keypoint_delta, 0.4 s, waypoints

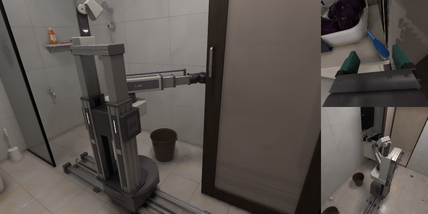R 433 352 1191, 82 25 -51, -54 3 -84, 84. Base. Camera 1228, -2 37 93, 100 5 0

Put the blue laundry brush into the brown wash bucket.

R552512451485548505483543506 B500500500
